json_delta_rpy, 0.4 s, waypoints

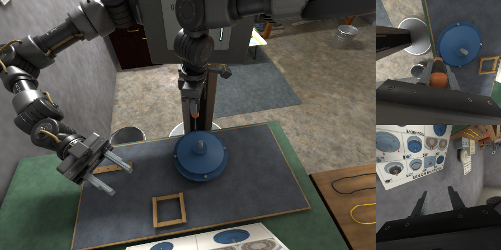R 601 -167 275, 47 88 -6, -88 47 0, 46. L 331 -5 214, 0 1 -100, 98 -19 -1, 29. Base. Camera 736 9 672, -58 -6 -81, -5 100 -4

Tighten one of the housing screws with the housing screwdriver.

{"right": {"position": {"x": 0.3, "y": 0.1, "z": 0.2}}, "left": {"position": {"x": 0.7, "y": 1.0, "z": -3.2}, "rotation": {"roll": 0.2, "pitch": -0.1, "yaw": -56.6}, "grip": 0.00}}
